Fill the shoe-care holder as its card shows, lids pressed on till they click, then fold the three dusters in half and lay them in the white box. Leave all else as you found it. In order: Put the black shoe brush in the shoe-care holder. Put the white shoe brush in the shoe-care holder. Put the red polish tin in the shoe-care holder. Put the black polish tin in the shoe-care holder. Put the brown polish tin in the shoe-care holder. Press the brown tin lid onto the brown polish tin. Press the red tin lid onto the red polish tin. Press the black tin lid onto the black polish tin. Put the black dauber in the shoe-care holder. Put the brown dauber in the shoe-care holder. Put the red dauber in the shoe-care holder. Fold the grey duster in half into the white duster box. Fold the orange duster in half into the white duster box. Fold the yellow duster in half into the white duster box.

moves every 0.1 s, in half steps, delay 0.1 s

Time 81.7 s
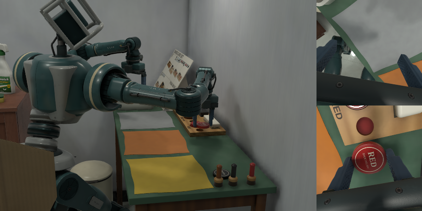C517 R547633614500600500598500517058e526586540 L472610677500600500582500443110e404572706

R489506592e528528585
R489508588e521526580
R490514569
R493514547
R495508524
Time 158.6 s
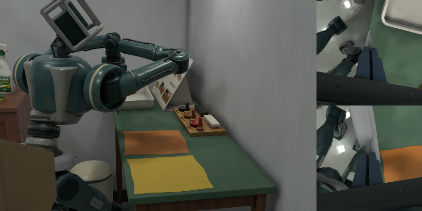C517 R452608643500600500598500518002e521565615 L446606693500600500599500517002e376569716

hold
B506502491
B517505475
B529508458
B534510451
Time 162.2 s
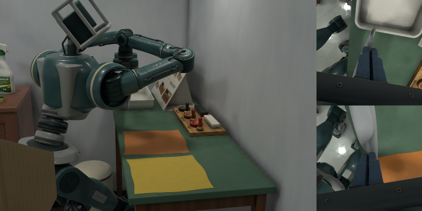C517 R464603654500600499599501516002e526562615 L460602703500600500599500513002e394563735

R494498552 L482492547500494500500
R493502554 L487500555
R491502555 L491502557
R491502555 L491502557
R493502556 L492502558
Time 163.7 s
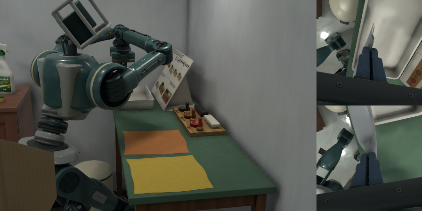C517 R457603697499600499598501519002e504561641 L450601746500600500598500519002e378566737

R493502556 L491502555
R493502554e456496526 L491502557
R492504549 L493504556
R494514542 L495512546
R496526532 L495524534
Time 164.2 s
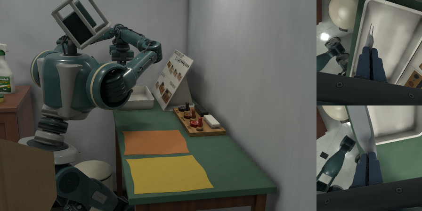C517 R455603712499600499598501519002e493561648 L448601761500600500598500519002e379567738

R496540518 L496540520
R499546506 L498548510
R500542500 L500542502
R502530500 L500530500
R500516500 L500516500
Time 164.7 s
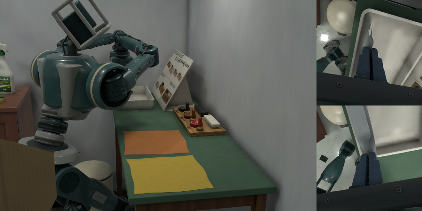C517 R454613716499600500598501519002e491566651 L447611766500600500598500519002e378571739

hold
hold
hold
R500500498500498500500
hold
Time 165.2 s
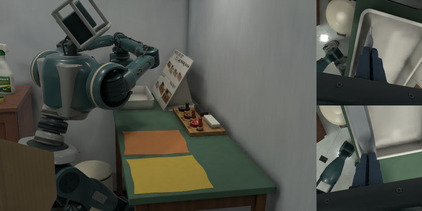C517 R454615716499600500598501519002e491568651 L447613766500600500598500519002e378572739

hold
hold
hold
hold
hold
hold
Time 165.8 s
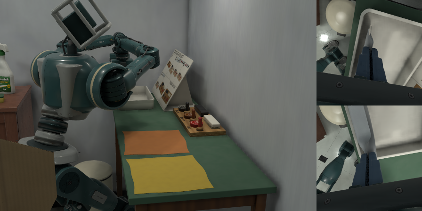C517 R454615716499600500598501520002e491568651 L447613766500600500598500519002e378572739

R500506502 L500506502
R499514504 L501514504
R501522504 L503522507
R505526505 L509526506
R513526505 L515524505
R520522504 L519522506
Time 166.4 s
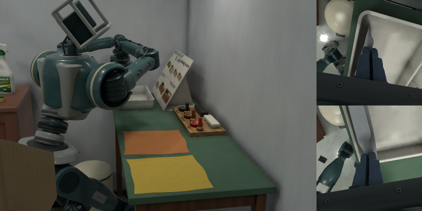C517 R455619717499600500598501520002e491570652 L448617767500600500598500519002e379574739

R524520505 L523520507
R525520505 L524520505
R525520505e509504496 L525520505
R525520505 L525520505
R525520505 L525520505502500500500
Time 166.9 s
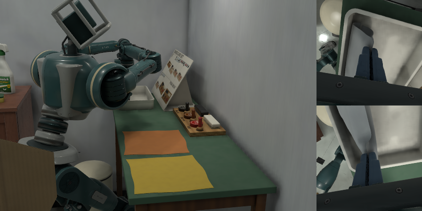C517 R461625718499600500598501520002e494573651 L454623768500600500598500519002e385576739

R526520503 L525520505
R526518503 L524520505
R526520503 L524520505
R524522505 L523520507
R524522505 L524522505
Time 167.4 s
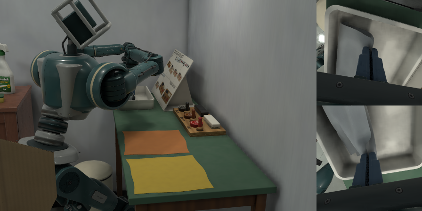C517 R467630719499600500598501520002e496576650 L460628769500600500598500519002e392578738

R522524504 L522522504
R522524502 L522522504
R522524502 L522524504
R522524502 L519524506
R520524502 L519524506
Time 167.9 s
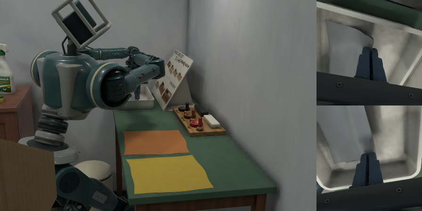C517 R473636721499600500598501520002e498579649 L466634770500600500598500519002e399581736

R522524502 L520524504
R522524504 L522524504
R522522504 L522520504
R516518501 L518516504
R514512501 L512512502
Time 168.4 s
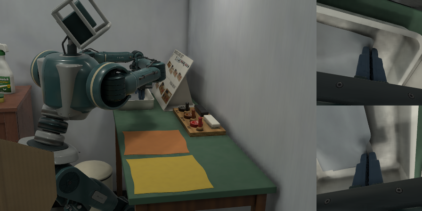C517 R479643722499600500598501519002e498583649 L472640771500600500598500519002e407584733

hold
L502502502
hold
hold
hold
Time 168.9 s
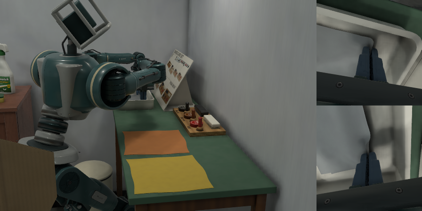C517 R481644722499600500598501519002e499584649 L473642771500600500598500519002e409585732

R500502500498500500516 L500500502500500500516
hold
hold
L502500498
hold
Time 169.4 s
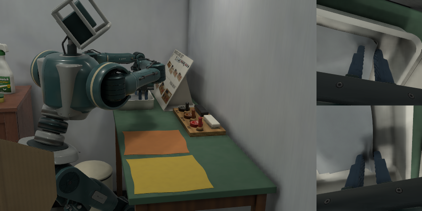C517 R480645722500600499598501519018e498584649 L473642772500600500598500519018e409585732

hold
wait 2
R506492501 L508494502
R513484505 L516488503
R515472505 L516474501
R510464502 L510466502
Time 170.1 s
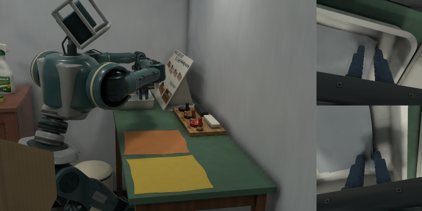C517 R482643722500600499598501519018e498583649 L475641772500600500598500519018e412584731

R504458501e498470500 L504458503
R500456500 L502456500
R496456499 L498456498
R493456496 L493456496
R489458494 L489458496
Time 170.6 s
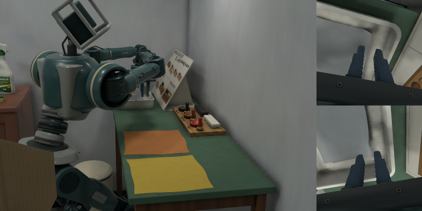C517 R483632723500600499598500519018e498577649 L476630772500600500598500519018e414579729

R487460493 L487462495
R489470496 L487470495
R490478498 L491478496
R494488499
hold
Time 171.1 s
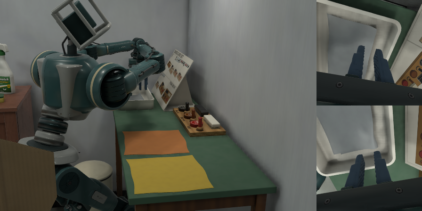C517 R480623722500600499598500519018e497573649 L473621771500600500598500519018e410575731

hold
hold
R506502481500498500526 L500500478500496500526
R511502457500494500500 L499502453500494500500e464492515
R517502434500492500500 L500502429500492500500
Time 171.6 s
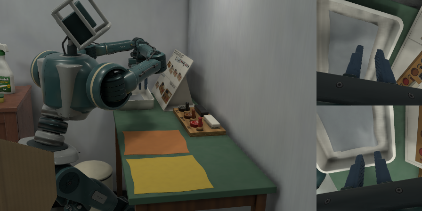C517 R481623719500600499598500521024e499572648 L473621768500600500598500521027e408575732

R520502418500490500500 L499502412500490500500
R524504411500488500500e573494429 L499504404498488500500
R522504411500488500500 L499502404498488500500
R522502411498488502500 L499502404498488500500
R522502411498488502500 L501502404500488500500
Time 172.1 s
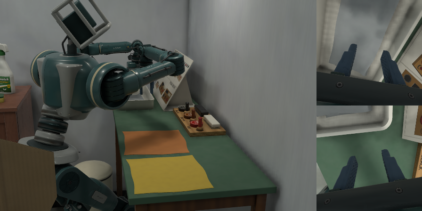C517 R486623697500600500595500530044e518571631 L473622745500600501595500530044e399573735

R524504411498488502500 L501504404500488500500
R522504411498488500500 L501504404498488500500
R522502411498488500500e537500420 L499502404498488500500
R522502411498488500500e531498418 L499502404498488502500
R524502409498488502500e528504414 L501502404498488502500
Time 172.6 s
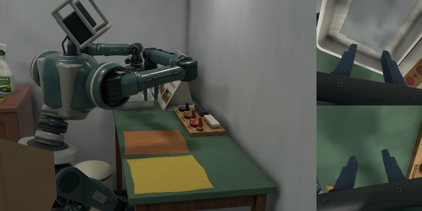C517 R492624674500600500591500541044e530572611 L473622719500600501592499540044e399573735

R524504411498488502500e524508409 L501504406500488500500
R524510413500488500500e515510413 L500508408500488500500
R521518416500488500500 L500516410500488500500
R520530420498488500500 L503532415498490500500
R519542428498490502500 L503544423498490500500
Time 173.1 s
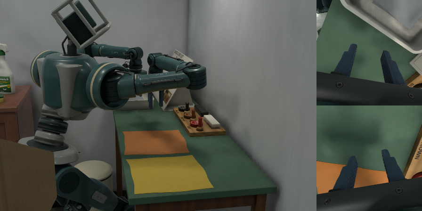C517 R499628648500600500586500551044e536576583 L474626693500600501586499551044e409572731

R515540444498494502500 L504542442e534510484
R509530463500496500500 L504530460500496500500
R504516480 L500516480
hold
hold
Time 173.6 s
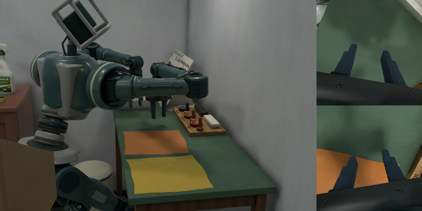C517 R501634639500600500584500554044e535580572 L474633683500600500584500554044e414574729

hold
hold
B498498492
B494495478
B490491462
R500500498500500500500 B487489448
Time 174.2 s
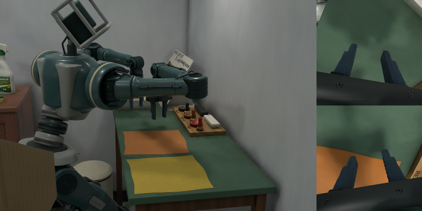C517 R502634636500600500585500552044e534580568 L476633680500600500586500552044e417574727

B484487438
B482485431
B481484427
B482485428
B483486432
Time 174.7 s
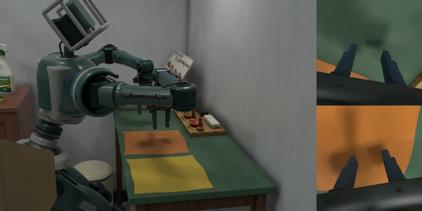C517 R503634603500600500595500531044e519580530 L488633652500600500595500531044e442574711

B485488440
B487490451
B491492466
B495496481
hold
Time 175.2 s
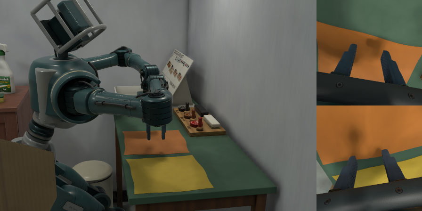C517 R498634574500600500599500512044e499580499 L493633626500600500599500511044e460574693

hold
hold
hold
hold
hold
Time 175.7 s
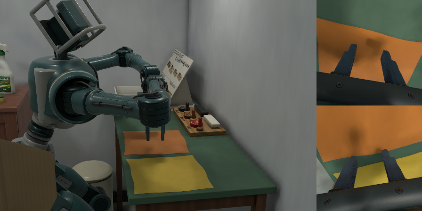C517 R498634573500600500599500511044e498580498 L493633625500600500599500510044e460574692

R500512500 L500512500
R499526502 L500526500
R499540504500498500500 L499542502500498500500
R499546504 L499548502
R499540502 L499542502
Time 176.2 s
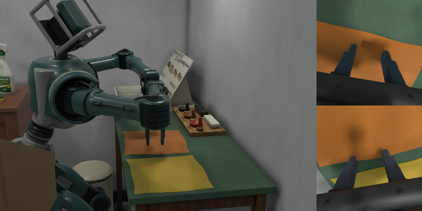C517 R497640574500600500599500511044e498582499 L493639625500600500599500511044e461577692

R500528500 L500530500
R500514500 L499516498
R500506500
hold
hold
hold
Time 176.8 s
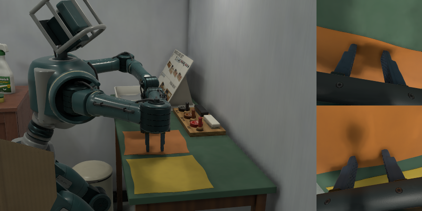C517 R497646574500600500599500511044e498585499 L493645625500600500599500511044e461580692

R500502500 L501502502
R500504500 L501504502
R500506500 L500506500
R500506500 L500508500
R500506500
R500506500
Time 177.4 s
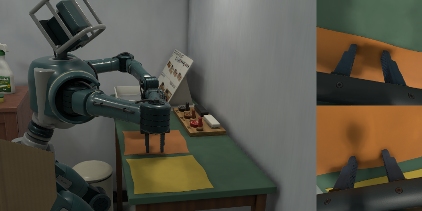C517 R497647574500600500599500511044e498585499 L493645625501600500599499511044e461581692

R500508500
hold
R500506500
L500506500
hold
R500504500500500500494 L500506500500500500494
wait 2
R502506499
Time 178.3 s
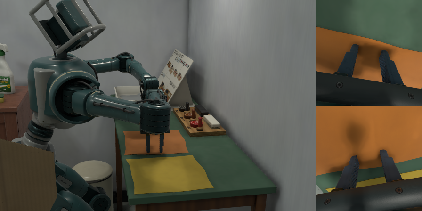C517 R497647574499600500599501511039e499586499 L493645625501600500599499511039e461581692

R502506499500500500496 L500506500500500500496
hold
R502504499500500500495 L500506500500500500495
hold
R502506499499500498496 L502508499500500500496
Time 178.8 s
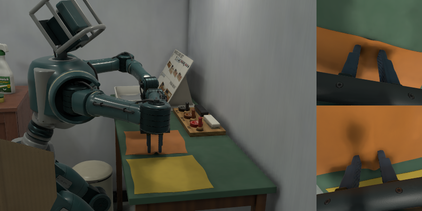C517 R497647574499600500599501512031e499586499 L493645625501600500599499511031e461581692

L502506499
R502506499500500500495 L500506500498500501495
hold
R502506499500500500496 L500506500500500500496
hold
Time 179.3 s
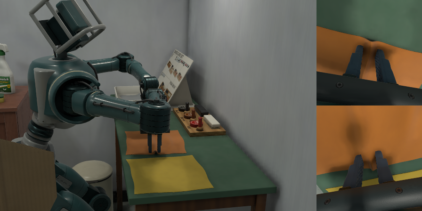C517 R497647574499600500599501512020e499586499 L493645625501600500599499511020e461581693

R502504499500500500495 L502508501500500500495
R502506499
R502506499500500500492 L502506501500500500492
R502506499500500500492 L502506501500500500492
hold
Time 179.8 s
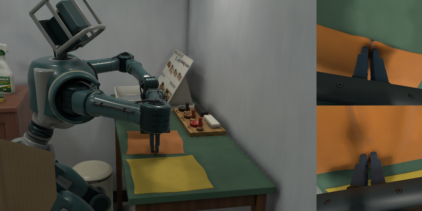C517 R497647574500600500599500512006e499586499 L493645625501600500599499511005e461581692

R501506498500502500495 L502506501500500500495
hold
L501508502
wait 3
L502506501
hold
hold
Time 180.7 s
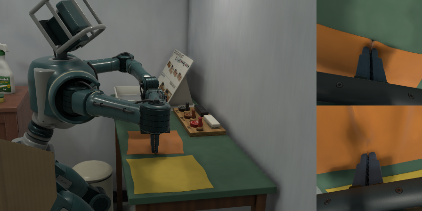C517 R497647574500600501599500511002e498586499 L493645625500600500599500511002e461581692

R501496498 L501498502
R499486498 L501488502
R499472498 L501472502
R499462498 L500462500
R500460500 L500460500
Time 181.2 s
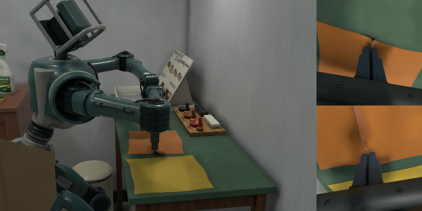C517 R497643574500600500599500511002e498585499 L493641625501600500599499511002e461579693

R500460500 L500460500
R500460500 L500460500
R500460500 L500460500
R499460498 L500460500
R500460500 L501460502
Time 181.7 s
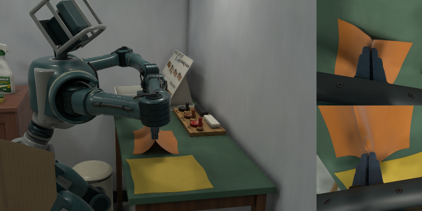C517 R497631574500600500599500511002e498579499 L493629625501600500599499511002e460573693

R500460500 L502460499
R500460500 L502460499
R499460498 L500460500
R500460500e499476502 L500460500
R500460500 L500460500
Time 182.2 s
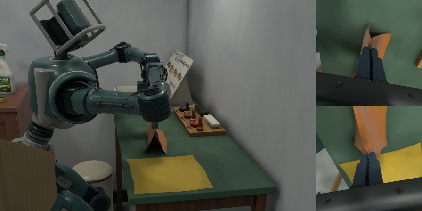C517 R497621574500600500599500511002e498576499 L493620625500600500599500511002e459569692

R500460500 L500460500
R498460501 L500460500
R498462501 L500460500
R500468500 L500468500
R502478499 L501480502
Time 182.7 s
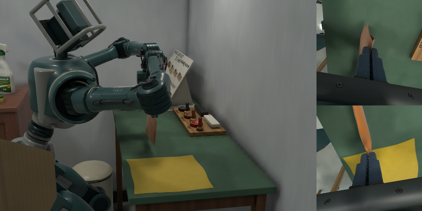C517 R497611574500600500599500511002e498571500 L493609625501600500599499511002e458564691

R500490500 L501490502
hold
L500500500
hold
hold
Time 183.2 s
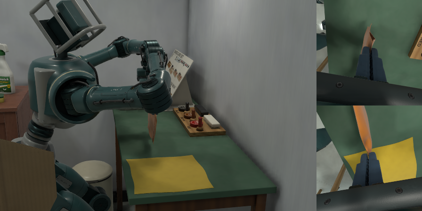C517 R497609574500600500599500511002e498570501 L493607625500600500599500511002e458562691

hold
hold
hold
hold
hold
